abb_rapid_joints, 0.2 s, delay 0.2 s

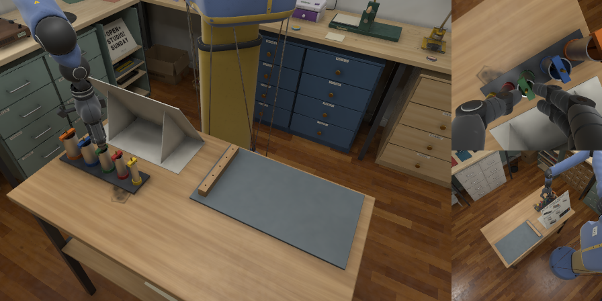R joints 93 90 -115 116 -69 -10 -79, 473 -638 150, 0 0 -100, -98 -22 -1, 21, tips 0 -20 176, 15 19 178, -15 28 178. Torso joints 932. Base. Camera 1317 -474 853, -68 22 -70, 28 96 3
MoveAbsJ [92.6,89.9,-114.8,115.5,-69.4,-9.7,-78.6], vmax, fine, tool0;
g_MoveTo 20.7;
Set_thumb [0.0,-19.7,176.5];
Set_index [15.2,18.6,178.0];
Set_middle [-15.2,28.5,178.4];
Set_torso [932.5];
Set_base [0.0,0.0,0.0];

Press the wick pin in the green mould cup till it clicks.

MoveAbsJ [91.4,89.5,-115.3,115.0,-67.6,-10.2,-79.0], vmax, fine, tool0;
g_MoveTo 20.6;
Set_thumb [0.0,-19.3,176.3];
Set_index [15.2,18.4,178.3];
Set_middle [-15.2,28.1,178.0];
